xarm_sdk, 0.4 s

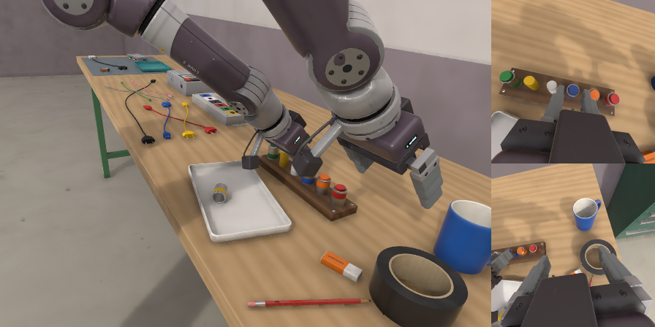R 702 -148 170, 65 9 -76, 15 -99 1, 94. L 723 96 77, 69 12 -71, 19 -98 1, 35. Camera 358 -425 369, 36 82 -45, 93 -37 7
right.set_servo_cartesian([701.9, -147.9, 170.0, 179.1, -40.9, 9.2])
right.set_gripper_position(849)
left.set_servo_cartesian([722.7, 96.1, 77.4, 178.9, -44.7, 11.4])
left.set_gripper_position(316)

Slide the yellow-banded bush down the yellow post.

right.set_servo_cartesian([701.5, -148.2, 170.3, 179.1, -41.0, 9.2])
right.set_gripper_position(850)
left.set_servo_cartesian([640.8, 89.1, 100.4, 178.1, -39.8, 33.7])
left.set_gripper_position(433)
